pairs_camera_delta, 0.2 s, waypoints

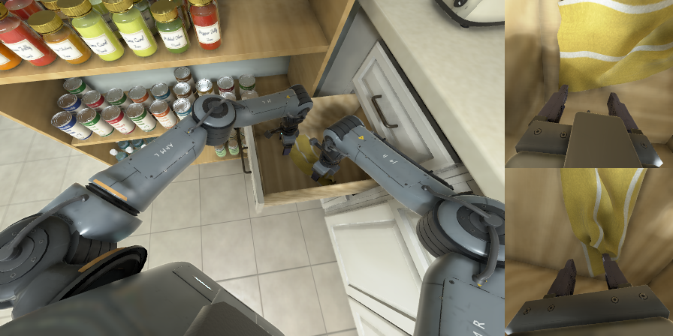R 284 23 709, 11 42 90, 77 -61 19, 50. L 150 -108 797, 4 38 92, 11 92 -38, 76. Base. Head 31 69. Camera 1184, 0 -36 -93

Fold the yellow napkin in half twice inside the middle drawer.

R: position x=+0 y=+0 z=+0 | L: position x=+7 y=-8 z=+4 | base forward=+0 left=+0 turn_left=+0.0
